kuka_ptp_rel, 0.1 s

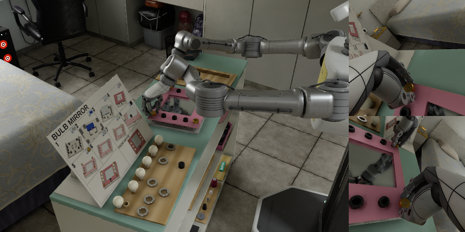R joints 65 32 -43 75 74 -71 -16, 778 -84 879, 0 -1 -100, 49 87 -1, 19, tips 16 33 133, 26 67 135, 7 69 135, -11 43 66. L joints 84 36 -85 85 57 -92 116, 771 145 880, 0 1 -100, -68 -74 0, 19, tips 16 -32 134, 25 -66 135, 7 -69 135, -11 -44 68. Torso joints 632. Base. Camera 243 1255 1740, 29 -76 -59, -93 -36 -1

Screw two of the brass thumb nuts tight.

R: PTP_REL {A1 -1.27, A2 -0.72, A3 -0.77, A4 3.06, A5 -9.50, A6 -2.31, A7 14.96}
R: GRIP(3.1)
R: SET_thumb({thumb_x 0.0, thumb_y 1.2, thumb_z 0.0})
R: SET_middle({middle_x -0.9, middle_y -1.5, middle_z -0.7})
R: SET_ring({ring_x 0.0, ring_y 1.0, ring_z -1.2})
L: PTP_REL {A1 -1.00, A2 3.11, A3 0.19, A4 2.59, A5 -1.69, A6 7.70, A7 -9.32}
L: GRIP(3.6)
L: SET_thumb({thumb_x 0.0, thumb_y -2.0, thumb_z -1.0})
L: SET_ring({ring_x 0.0, ring_y 0.0, ring_z -1.4})
